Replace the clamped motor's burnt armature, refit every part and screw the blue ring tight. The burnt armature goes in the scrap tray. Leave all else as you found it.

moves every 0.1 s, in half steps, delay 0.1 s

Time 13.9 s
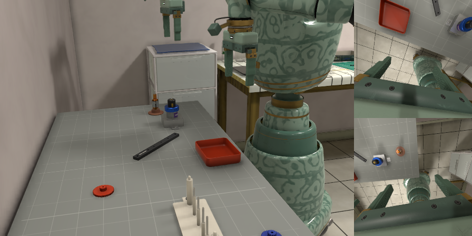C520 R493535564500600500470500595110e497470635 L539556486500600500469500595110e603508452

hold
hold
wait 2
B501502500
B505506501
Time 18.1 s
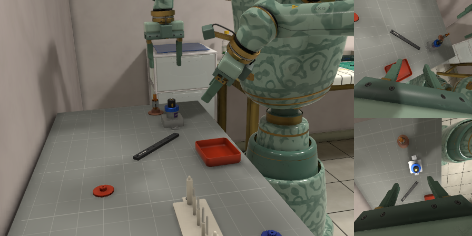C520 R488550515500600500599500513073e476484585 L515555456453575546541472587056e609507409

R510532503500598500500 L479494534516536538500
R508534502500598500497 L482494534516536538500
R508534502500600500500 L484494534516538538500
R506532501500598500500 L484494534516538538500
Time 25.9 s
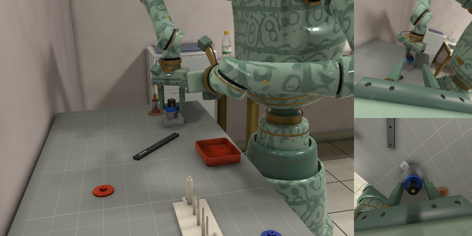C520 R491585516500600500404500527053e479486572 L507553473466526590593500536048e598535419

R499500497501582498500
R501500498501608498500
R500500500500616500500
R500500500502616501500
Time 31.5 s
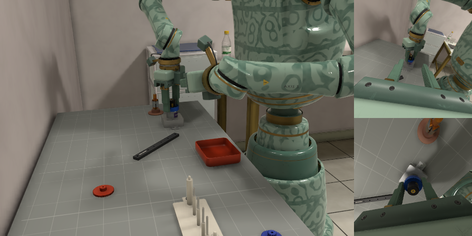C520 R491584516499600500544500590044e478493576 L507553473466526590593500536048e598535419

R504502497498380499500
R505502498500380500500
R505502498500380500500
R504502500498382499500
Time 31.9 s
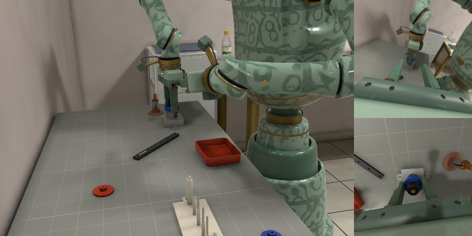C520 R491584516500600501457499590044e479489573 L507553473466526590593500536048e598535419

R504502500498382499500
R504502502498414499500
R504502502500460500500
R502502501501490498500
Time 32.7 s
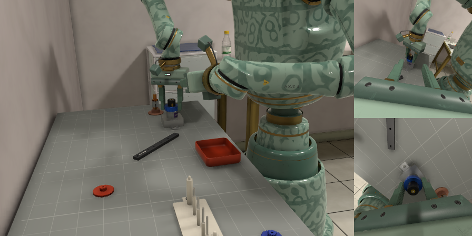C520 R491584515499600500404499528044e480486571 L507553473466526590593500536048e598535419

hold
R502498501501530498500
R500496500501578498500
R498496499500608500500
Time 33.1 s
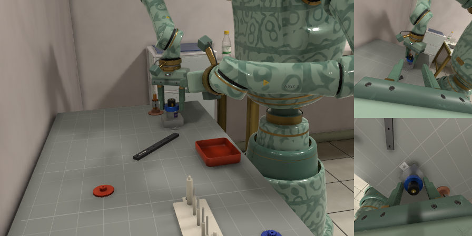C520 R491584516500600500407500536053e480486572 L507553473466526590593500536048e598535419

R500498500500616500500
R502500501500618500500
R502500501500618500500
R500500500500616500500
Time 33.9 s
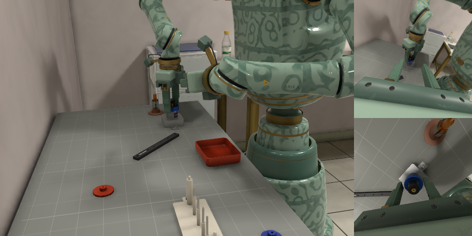C520 R491584515500600501551499586053e478493576 L507553473466526590593500536048e598535419

R502500501500618500500
R500498500500618500500
R500500500500616500500
R500500500502616501500
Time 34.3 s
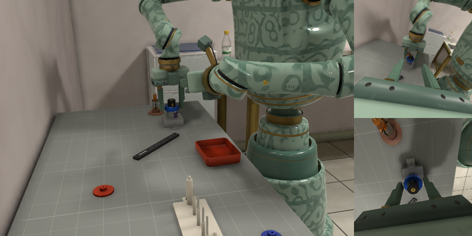C520 R491584515501600500599499514053e477498579 L507553473466526590593500536048e598535419

R502500501502616501500
R502498501500616500500
R500498500500618500500
R500500500502616501500
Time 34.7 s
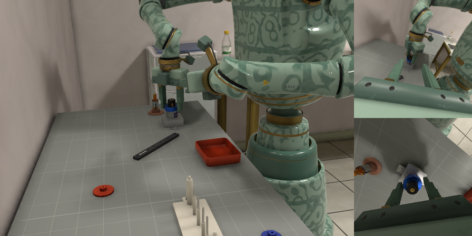C520 R491584515500600500574500433053e477504581 L507553473466526590593500536048e598535419

R502500501502618501500
R502500501500616500500
R500500500500616500500
R500500500500616500500
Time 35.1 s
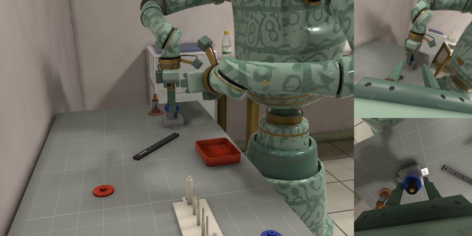C520 R491584515500600500495500400053e478511584 L507553473466526590593500536048e598535419

R500498500500618500500
R502498501500616500500
R502500501501616498500
R500500500501616498500
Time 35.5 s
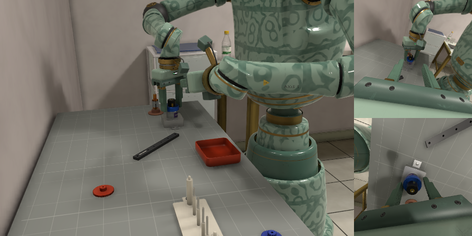C520 R491584515500600500419499441053e480518586 L507553473466526590593500536048e598535419

R500500500502616501500
R503500499502592501500
R503500499500550500482
R500498500500520500500
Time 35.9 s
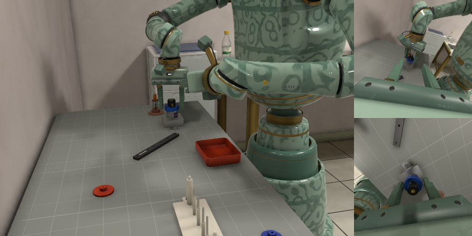C520 R491584515500600500402500518053e482525587 L507553473466526590593500536048e598535419

R500500500500506500500
R502500501
hold
R502500501500468500500
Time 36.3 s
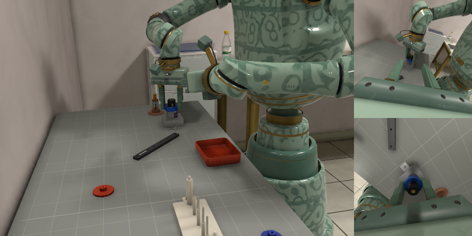C520 R491584515500600500404500527044e483526587 L507553473466526590593500536048e598535419

R502500501500420500500
R502500501500392500500
R499500502500384500500
R499500502500382500500
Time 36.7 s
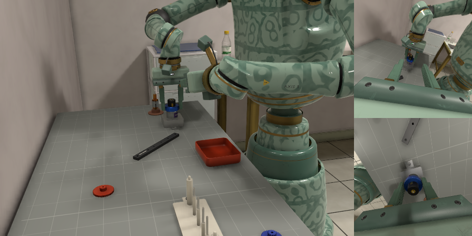C520 R491584515500600500403500477044e481522586 L507553473466526590593500536048e598535419

R497500501497382501500
R498500499497382501500
R497500501499382502500
R496500500499382502500
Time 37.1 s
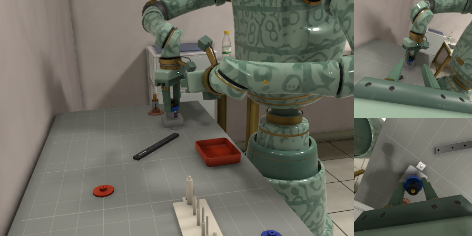C520 R492584516500600500457500410044e479514585 L507553473466526590593500536048e598535419

R496500498497382501500
R496500498497382501500
R496500495497382501500
R496500495497382501500
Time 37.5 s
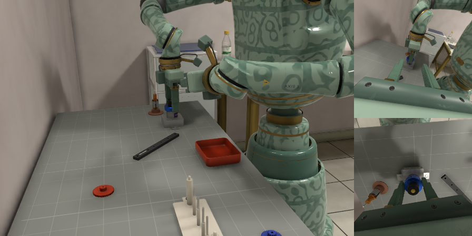C520 R492584516501600501544500410044e477507583 L507553474466526590593500536048e598535419

R497500494497380501500
R498500495497382501500
R499500493496382500500
R499500493496382498500
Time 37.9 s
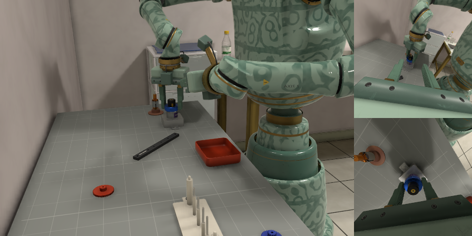C520 R491584516500600501597500477044e477500580 L507553474466526590593500536048e598535419

R501500494498382499500
R501500494497382501500
R503500495496380498500
R503500495498380499500
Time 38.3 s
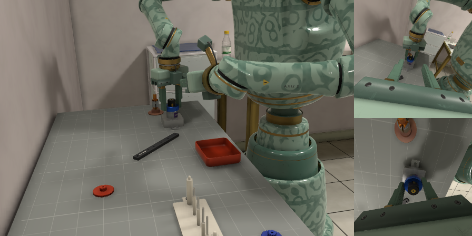C520 R491584516499600501579500562044e477494577 L507553473466526590593500536048e598535419

R505500496498382499500
R506500497498382499500
R506498497498382499500
R505498498501380498500
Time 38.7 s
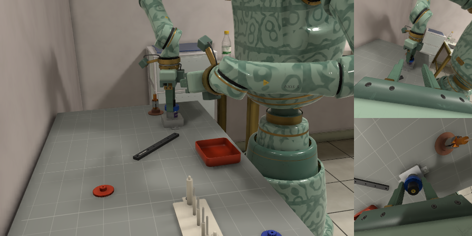C520 R491584516499600500501500600044e478490575 L507553473466526590593500536048e598535419

R505496498501380498500
R504494500500382500500
R504494502498382499500
R504496502500412500500
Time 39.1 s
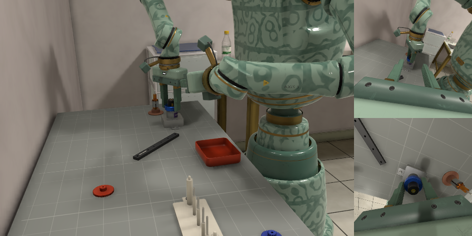C520 R491583515500600500422500563044e479486572 L507553473466526590593500536048e598535419

R504498502500462500500
hold
hold
R502502501
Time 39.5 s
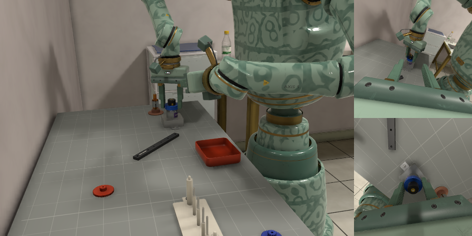C520 R491583515500600500404500528044e480485572 L507553473466526590593500536048e598535419

R502506501502500501510
R501506503502500501507
R501502503501500498500
hold
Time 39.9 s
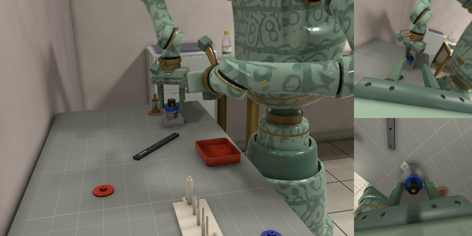C520 R491584515499600500404499528051e480485571 L507553473466526590593500536048e598535419

hold
R502490501
R502482501
R500482500
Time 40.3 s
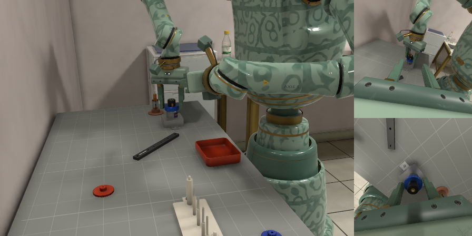C520 R491583516500600500404500528051e480485572 L507553473466526590593500536048e598535419

R500484500
R500490500
R500494500500500500462
hold
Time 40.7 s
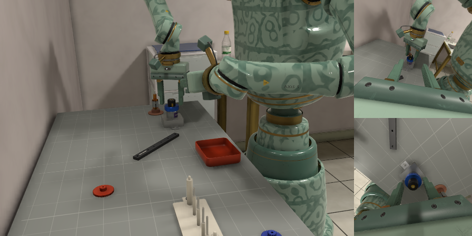C520 R491580515500600500404500528051e480483573 L507553473466526590593500536048e598535419

hold
hold
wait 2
R502492501
R502484501
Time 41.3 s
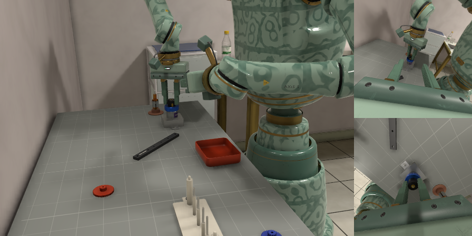C520 R491579515500600500404500528025e480483573 L507553473466526590593500536048e598535419

R500472500500508500500
R500462500500516500500
R500448500500524500500
R496438500500532500500
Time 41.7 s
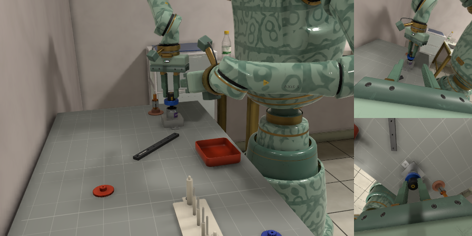C520 R491573515500600500407500536025e480479574 L507553473466526590593500536048e598535419

R480442494502536501500
R465454488502538501500
R450472483500538500500
R441490480500538500500
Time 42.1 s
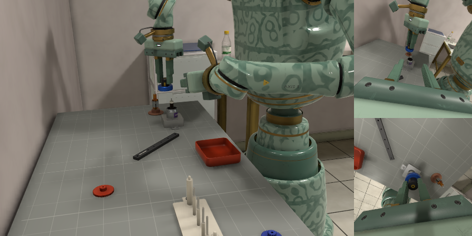C520 R486561514500600500420500560025e480472576 L507553473466526590593500536048e598535419

R439506479500536500500
R443516479499536502500
R452532484499538502500
R464548487499538502500
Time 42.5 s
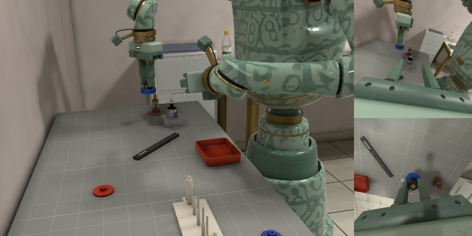C520 R473563509500600500440500580025e480476574 L507553473466526590593500536048e598535419

R479560493499536502500
R492566498499536502500
R500566500500538500500
R502564501500536500500
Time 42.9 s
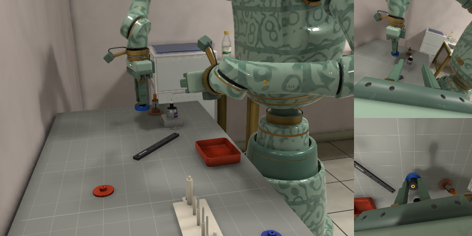C520 R469577508500600500466500594025e480486570 L507553473466526590593500536048e598535419

R500562500499528502500
R500556500499520502500
R502540501500510500500
R502526501
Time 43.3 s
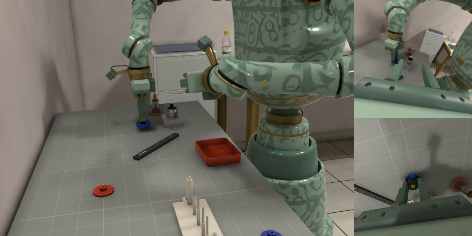C520 R468590508500600500485500599025e481496568 L507553473466526590593500536048e598535419

R502518501
R502514501
R500510500
R500510500500500500500
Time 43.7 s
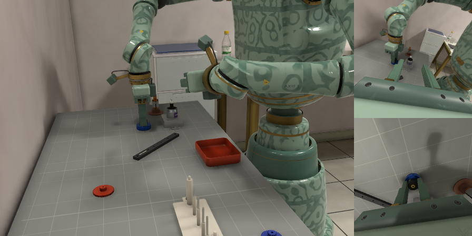C520 R469593508500600500485500599025e481499567 L507553473466526590593500536048e598535419

hold
hold
R500506500500500500512
R500500500
hold
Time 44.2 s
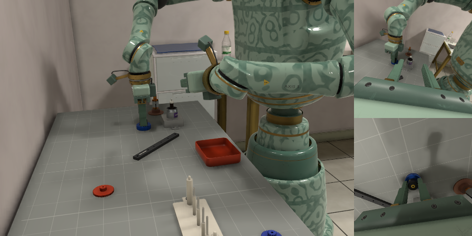C520 R469593508500600500485500599037e481499567 L507553473466526590593500536048e598535419

R502494501
R502484501
R500468500
R500444500
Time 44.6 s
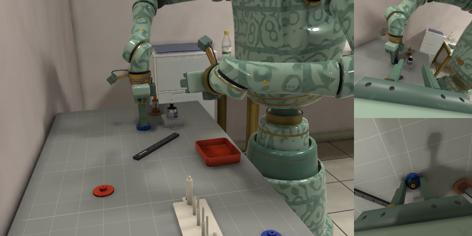C520 R469592508500600500485500599037e481498568 L507553473466526590593500536048e598535419

R501424503500500500497 L501500503
R507418504 L499506511
R519422508 L493512521
R540442514 L489516528
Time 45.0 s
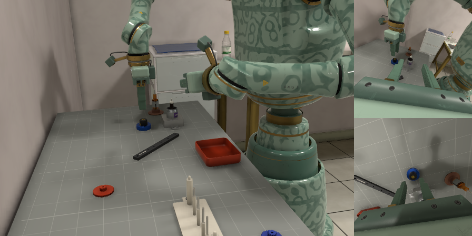C520 R469577508500600499485500599034e480488571 L507554474466526590593500536048e598536419

R559464520503500499494 L488518535
R574484526 L487520536
R578500528500500500500 L487520536499500502500
R563518522 L487522536
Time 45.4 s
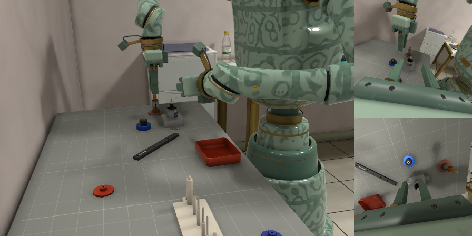C520 R481568512500600500485500599028e480479575 L504558481466526590594499535048e594540422

R543534516 L487522536
R525542509 L487520536
R510538503 L487520534
R504528502 L489518528
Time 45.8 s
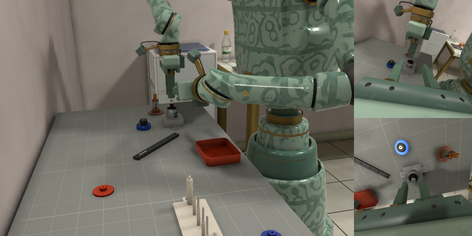C520 R491574515500600500485500599028e479481575 L501563489466526590594500535048e591545427

R500518500 L494510520
R500510500 L499504511
R502504501500500500473
hold
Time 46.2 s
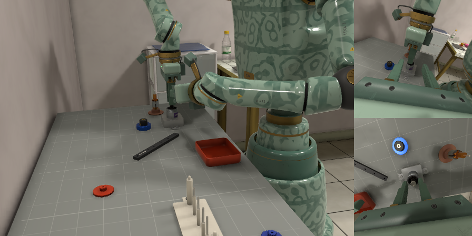C520 R491579515500600500485500599028e479484574 L499566494466526590593500535048e589547429

hold
R500498500
hold
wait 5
R502488501 L496502512
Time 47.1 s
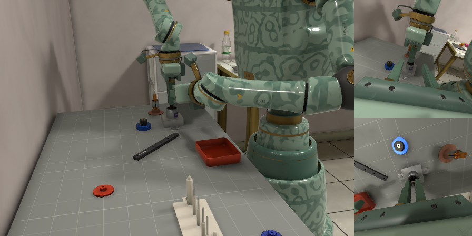C520 R491579515500600500485500599012e479484574 L499566494466526590593500535048e589547429

R502474501 L492506523
R500460500 L487508536
R500452500 L481512549
R499448502 L480514550
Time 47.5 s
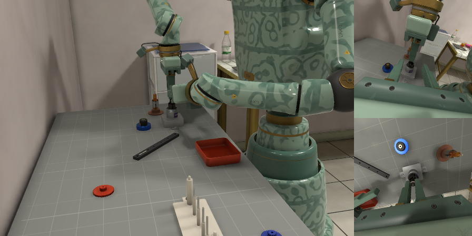C520 R491573515500600500485500599012e479481575 L497567500466526590594500535048e587549431

R501454503 L484512543
R502466501 L490508531
R501478498 L494504520
R500490500 L495500509
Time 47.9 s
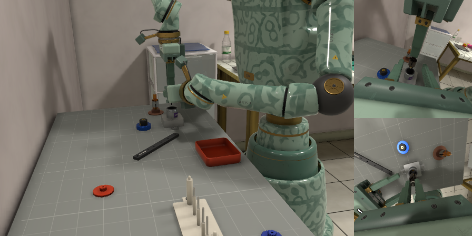C520 R491564515500600500485500599012e480474577 L494570508466526590594500535048e582553437

R500494500 L498500504
hold
hold
hold
L497502510500500500496
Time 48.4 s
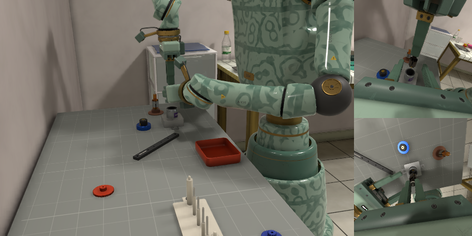C520 R491563515500600500485500599012e480474577 L493570509466526590594500535048e581553437

L494506520500500500490
L488510530
L487512534e481506515
L490508527e485504510
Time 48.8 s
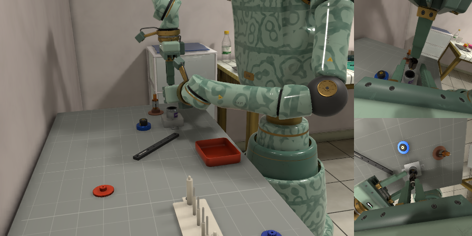C520 R491563515500600500485500599012e480474577 L492572513466526590594500535038e579555440

L495504518
L497502510
L499500506500498500462
hold
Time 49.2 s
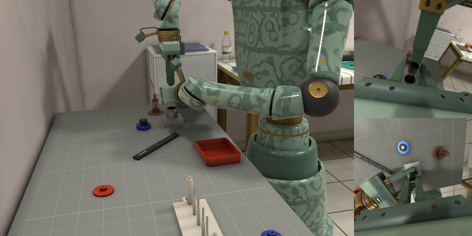C520 R491563515500600500485500599012e480474577 L490573517466526590594500535038e577556442

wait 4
R502500501
hold
hold
hold
R502494501
R502488501
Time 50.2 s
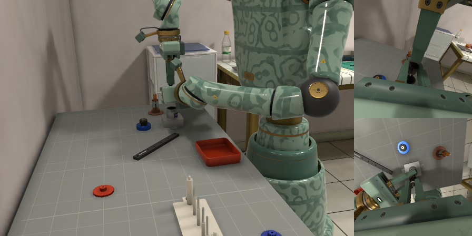C520 R491563515500600500485500599012e480474577 L490573518465526590593500536021e577556442

R500484500
R500480500
R502472501
R503466499 L503510499
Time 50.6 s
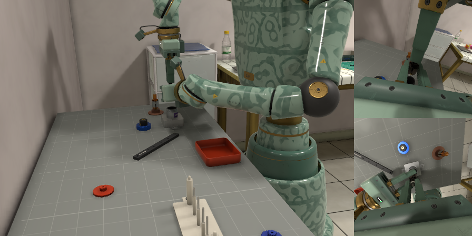C520 R491562516500600500485500599012e480473578 L490572518465525590593500536021e577556442

R503464499
R501464498
hold
R500482500
